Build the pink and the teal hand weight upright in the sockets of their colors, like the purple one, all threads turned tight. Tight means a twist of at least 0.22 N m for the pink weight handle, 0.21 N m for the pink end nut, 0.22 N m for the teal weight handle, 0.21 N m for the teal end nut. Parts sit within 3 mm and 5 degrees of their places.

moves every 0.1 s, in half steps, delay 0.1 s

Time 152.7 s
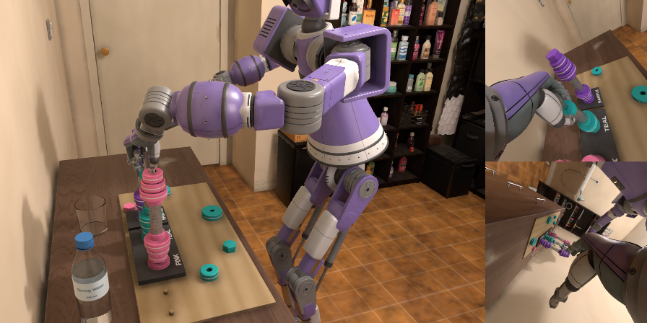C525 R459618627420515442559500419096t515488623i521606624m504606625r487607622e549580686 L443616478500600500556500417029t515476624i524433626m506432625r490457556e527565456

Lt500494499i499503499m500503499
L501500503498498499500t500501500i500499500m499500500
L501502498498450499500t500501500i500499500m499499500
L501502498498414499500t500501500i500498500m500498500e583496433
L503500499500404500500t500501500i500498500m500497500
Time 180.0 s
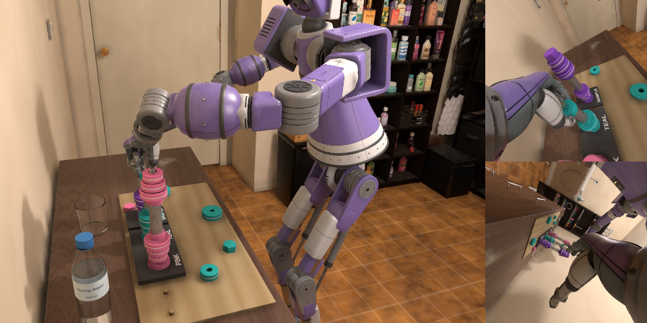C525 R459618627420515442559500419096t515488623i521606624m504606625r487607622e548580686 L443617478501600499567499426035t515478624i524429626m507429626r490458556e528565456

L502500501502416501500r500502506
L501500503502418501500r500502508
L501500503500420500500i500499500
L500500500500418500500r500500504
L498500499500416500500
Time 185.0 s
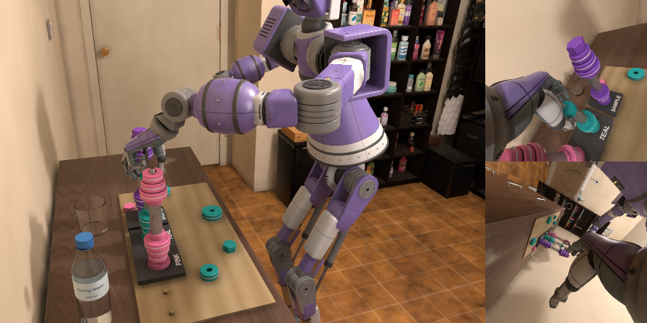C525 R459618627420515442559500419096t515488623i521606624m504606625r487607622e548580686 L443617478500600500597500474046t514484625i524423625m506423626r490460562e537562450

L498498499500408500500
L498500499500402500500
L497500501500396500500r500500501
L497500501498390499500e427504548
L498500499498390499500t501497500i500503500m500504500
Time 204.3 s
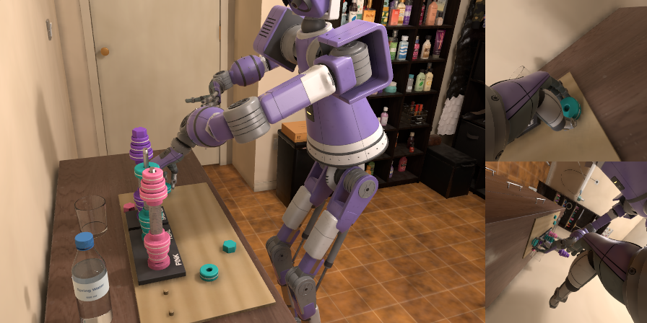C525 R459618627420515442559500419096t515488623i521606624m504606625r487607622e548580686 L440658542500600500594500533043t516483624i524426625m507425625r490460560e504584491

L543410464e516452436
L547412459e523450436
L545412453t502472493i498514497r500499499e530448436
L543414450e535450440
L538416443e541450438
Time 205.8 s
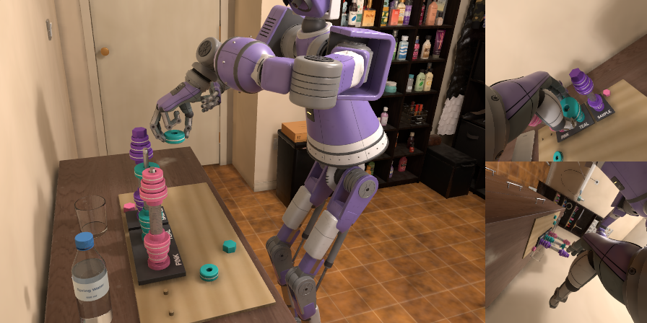C525 R459618627420515442559500419096t515488623i521606624m504606625r487607622e548580686 L457596494500600500594500533043t515483624i524426625m507426625r490457556e536550451

L441482430
L451498448
L468510469
L484512487
hold
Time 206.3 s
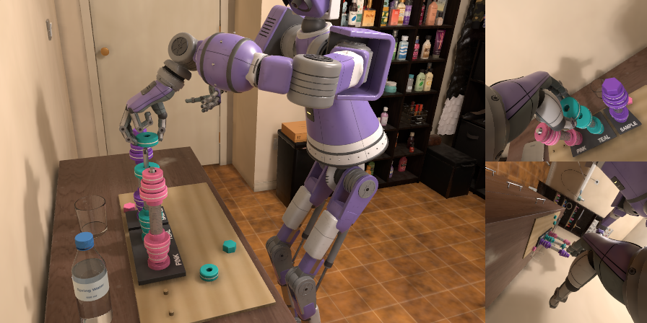C525 R459618627420515442559500419096t515488623i521606624m504606625r487607622e548580686 L444592478501600500594499533043t515483624i524426625m507425625r490457556e535550451

hold
hold
L500512500
L500528500
L502546501e501512498
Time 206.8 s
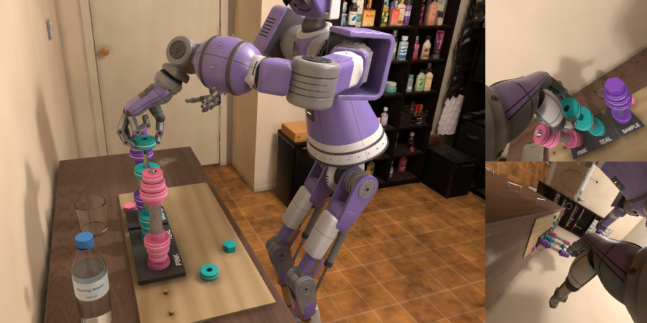C525 R459618627420515442559500419096t515488623i521606624m504606625r487607622e548580686 L443594477500600500594500533043t515483624i524426625m507426625r490457556e534551451

L502554501t502479496i499511498m499510498
L500548500t500493499i500504499m500504499
L500534500t500501500i500499500m500499500
L500516500t500501500i500499500
L502504501t500501500i500498500m500498500
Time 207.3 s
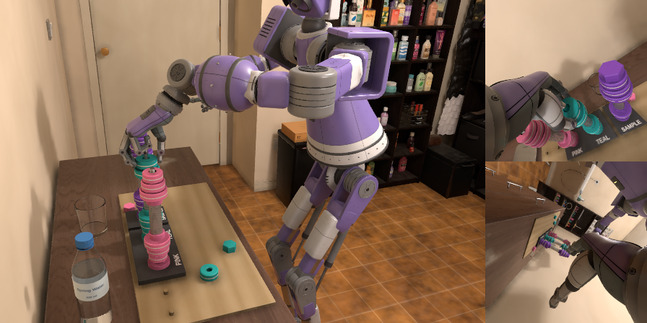C525 R459618627420515442559500419096t515488623i521606624m504606625r487607622e548580686 L443607477500600500594500533045t515485624i524425625m507425625r490457556e534556451

Lt500501500i500498500m500498500
Lt500505500i500494500m500494500r500501502
L500500500t500506500i500492500m500493500r500501505
Lr500501505
Lt500502500r500501506
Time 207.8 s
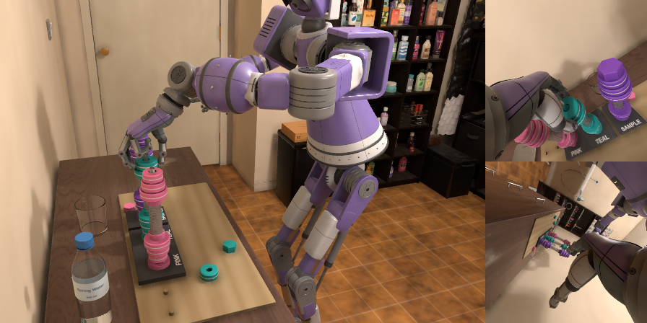C525 R459618627420515442559500419096t515488623i521606624m504606625r487607622e548580686 L443607478500600500594500533054t515488624i524420625m507420625r490458557e534556451

L500496500t500498500i500501500m500501500r500501505
L500476500r500501504
L503452499
L516432501
L533426501500498500500e527466489
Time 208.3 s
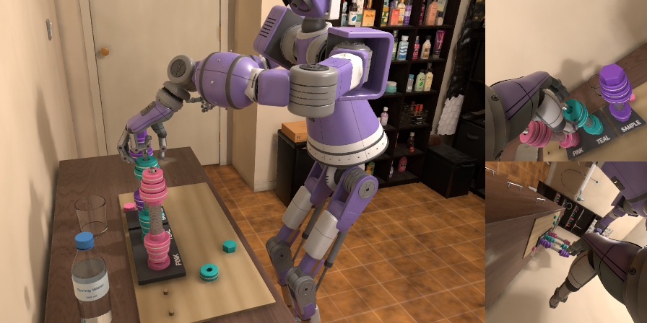C525 R459618627420515442559500419096t515488623i521606624m504606625r487607622e548580686 L443602478500600500594500533058t515489624i524417625m507417625r490460565e535554451

L557454497e547476481
L576494491500496500500
L581534479
L580560469501496498500
L568574466501496498500
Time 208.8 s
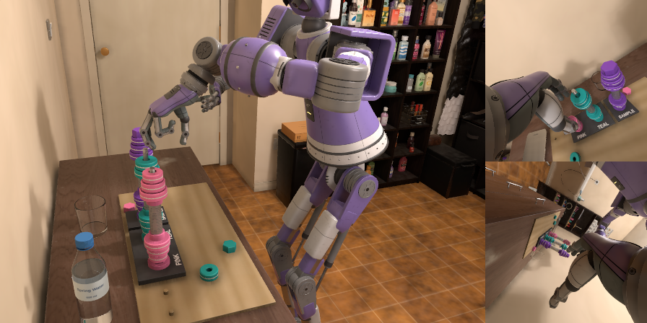C525 R459618627420515442559500419096t515488623i521606624m504606625r487607622e548580686 L459595475499600500593501536057t515489624i524417625m507417625r490460566e549551446

L559582462501496498500
L550588457500496500500
L544588455500496500500
L537590452500496500500
L531594451498496499500
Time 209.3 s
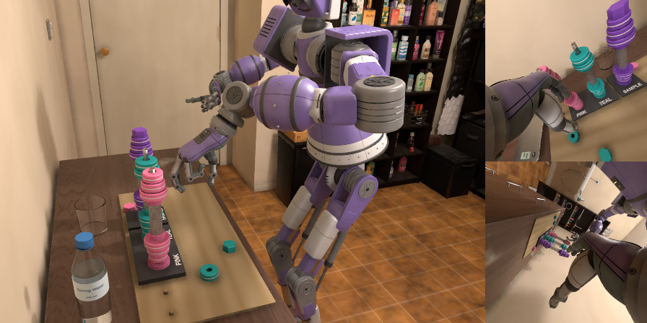C525 R459618627420515442559500419096t515488623i521606624m504606625r487607622e548580686 L475618465500600500592500539057t515489624i524417625m507417625r490460566e567559443

L526596450500496500500e519514501
L522594450500496500500e509512501
L517592449
L512592453500498500500
L506576466500498500500
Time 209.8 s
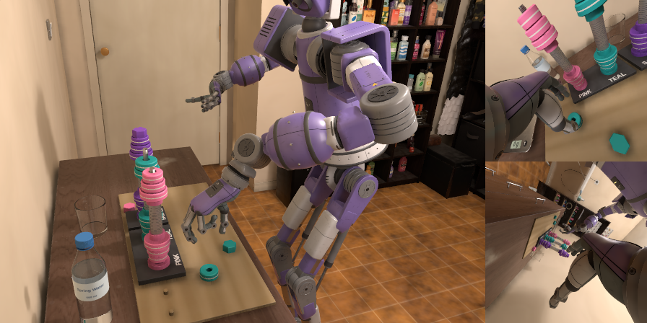C525 R459618627420515442559500419096t515488623i521606624m504606625r487607622e548580686 L482641452500600500591500542057t515489624i524417625m507417625r490460566e571564443

L503554481
L501528491
hold
hold
L500498500500498500500
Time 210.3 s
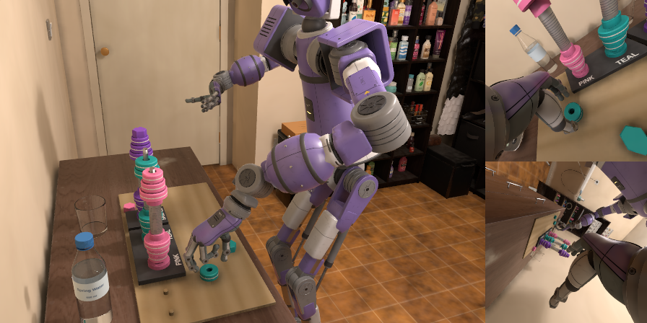C525 R459618627420515442559500419096t515488623i521606624m504606625r487607622e548580686 L483656446500600500590500543057t515489624i524417625m507417625r490460566e568568444

hold
hold
L500514500t500498500i500503500m500503500
L499528497t500492500i500509500m500508500
L499534497t500489500i500512500m500512500
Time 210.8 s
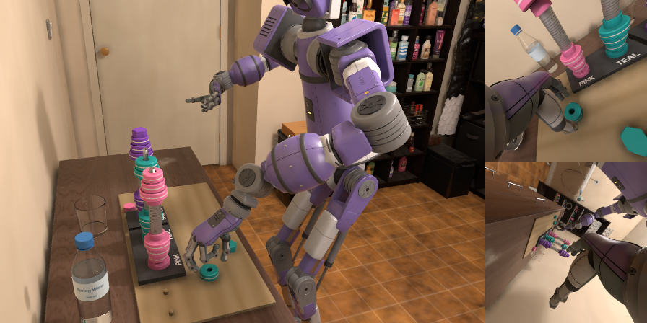C525 R459618627420515442559500419096t515488623i521606624m504606625r487607622e548580686 L483657446500600500590500543056t515489624i524418625m507418625r490460566e568568444

L497530501t500489500i500512500m500512500
L500518500t500489500i499510500m500511500
Lt500497499i499501499m500501499
Lt501487497i499504499m499504498r500500498
Lt502478494i499508498m499509496r500500497
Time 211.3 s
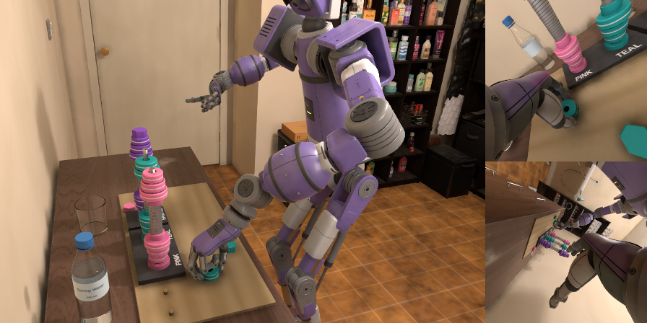C525 R459618627420515442559500419096t515488623i521606624m504606625r487607622e548580686 L483662446500600500590500543036t515481625i524430626m507430626r490460566e566571444

L500502500t502476494i499511498m499511496
Lt501475494i498513497m500513496r500500497
L499498502r500500497
L499480502m500513496
L498456506500502500500t502476493r500500497
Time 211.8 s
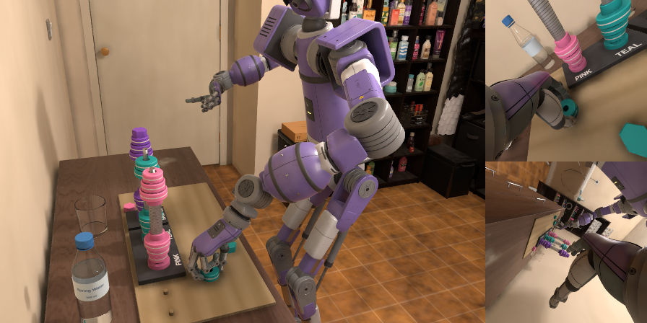C525 R459618627420515442559500419096t515488623i521606624m504606625r487607622e548580686 L483663446500600500590500544034t515479624i524430625m506429625r490460561e566571444

L496428517e519466493
L496410528500502500500e522462493
L492404533500504500500r500499498
L489406538
L486404543500504500500
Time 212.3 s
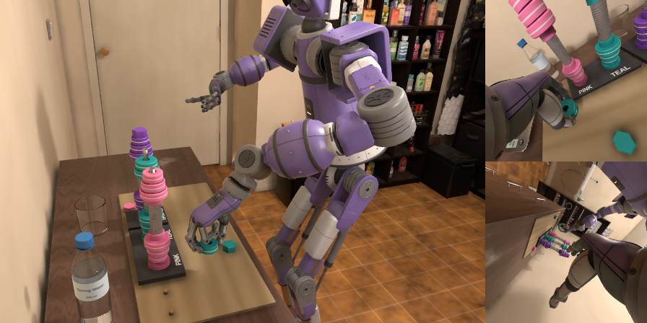C525 R459618627420515442559500419096t515488623i521606624m504606625r487607622e548580686 L482644451500600500591500542034t515479624i524430625m506429625r490459558e571564443

L483408544500504500500r500499499
L477410545500504500500
L473412544501504498500
L467412545501504498500e461476501
L463416545500504500500e453474502
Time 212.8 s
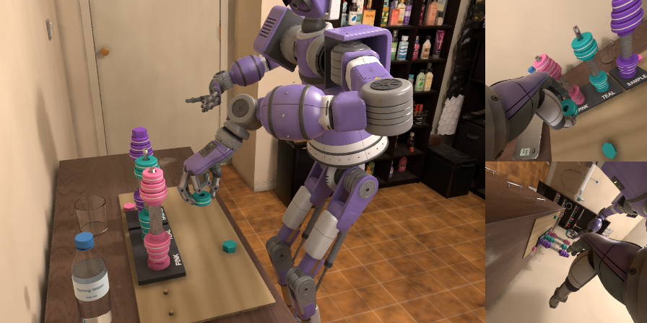C525 R459618627420515442559500419096t515488623i521606624m504606625r487607622e548580686 L477619463500600500592500539034t515479624i524430625m506429625r490458556e569559443

L454420544500504500500e443474506
L446424541500504500500e433474511
L436430539
L425442534500502500500
L417458524500504500500
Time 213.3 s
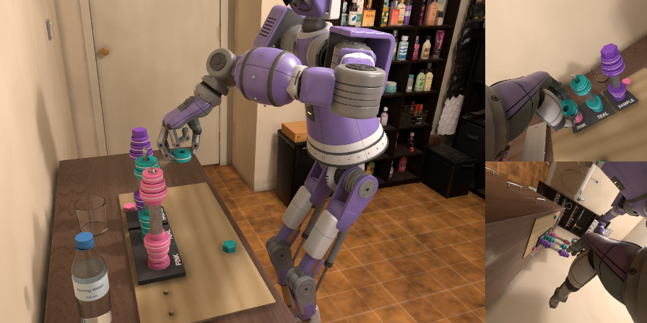C525 R459618627420515442559500419096t515488623i521606624m504606625r487607622e548580686 L463598474500600500593500536034t515479624i524430625m506429625r490458556e552552445

L414476517
L432496508499502502500
L453508502
L478508497
Le496494502
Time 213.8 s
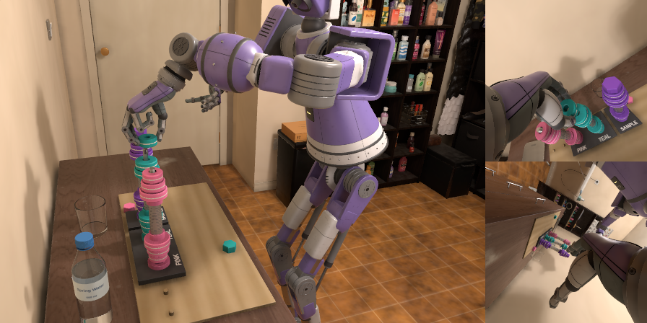C525 R459618627420515442559500419096t515488623i521606624m504606625r487607622e548580686 L445592478501600500594499533034t515479624i524430625m506429625r490458556e534550451

hold
hold
L500508500
L500520500
L502530501
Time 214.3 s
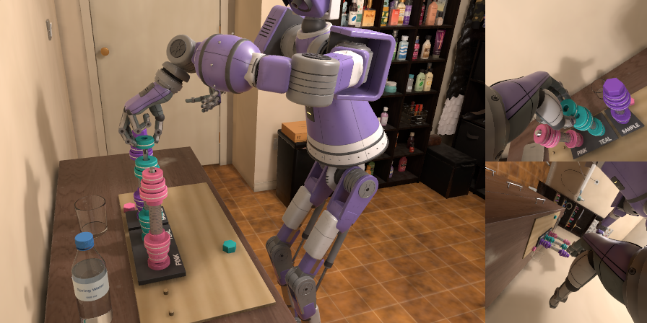C525 R459618627420515442559500419096t515488623i521606624m504606625r487607622e548580686 L443593478500600500594500533034t515479624i524430625m506429625r490458556e534550452

L502536501t500482496i499509498m500510497r500499500
L500530500t500494499i500503499m500504499
L501520498t500501500i500499500m500499500r500501500
L500510500t500501500m500499500r500501500
Lt500501500i500498500m500498500
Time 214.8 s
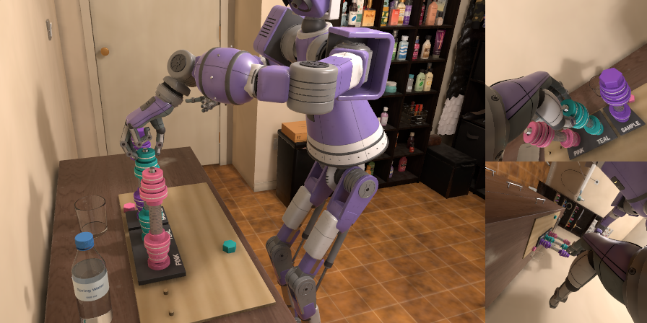C525 R459618627420515442559500419096t515488623i521606624m504606625r487607622e548580686 L443602478500600500594500533037t515480624i524429625m506428626r490457556e534553451

Lt500502500i500497500m500498500
Lt500505500i500494500m500494500r500500502
Lt500506500i500492500m500493500r500501505
Lr500502506
Lt500502500r500501506
